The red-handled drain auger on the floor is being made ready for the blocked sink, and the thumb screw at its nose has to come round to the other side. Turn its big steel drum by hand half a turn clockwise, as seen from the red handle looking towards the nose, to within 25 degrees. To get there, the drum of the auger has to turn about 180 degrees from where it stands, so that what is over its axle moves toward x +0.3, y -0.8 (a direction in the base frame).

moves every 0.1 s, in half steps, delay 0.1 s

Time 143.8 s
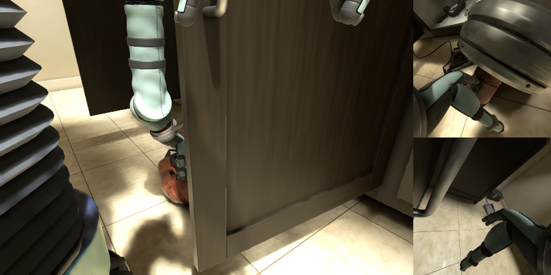C525 R509500295500600500598500481081t513490603i518589604m503590605e462469230 L485589389523591465486467406080t513510603i515406602m504411605e468470376

L534502492i512502501
L525498488i512503501
L516492484i510503501e525486517
L510482482i509504501e537478527
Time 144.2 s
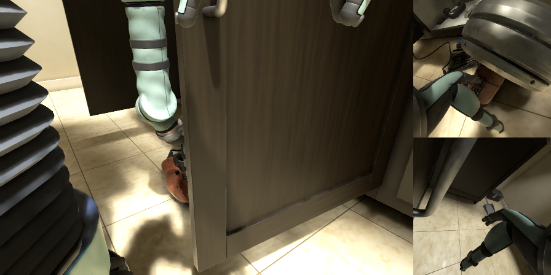C525 R509500295500600500598500481081t513490603i518589604m503590605e462469230 L488589389524591465486468406080t513510603i521407603m504411605e469470375

L501464481i507505502
L485440480i499503501
L474420478i494501501
R498496499 L467408473i493500500
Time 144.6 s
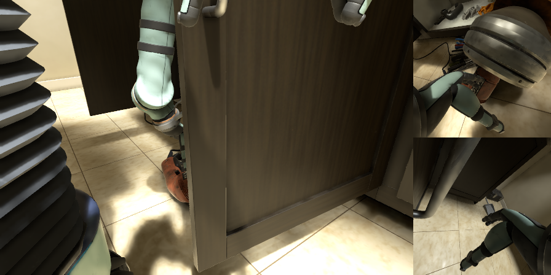C525 R509500295500600500598500481081t513490603i518589604m503590605e463469230 L486577385524589461484464408080t513510603i525411604m504410605e481460387

L463404473i493499500e545438540
L458402472e535444533
L459408472e514450541
L463422475e500460539
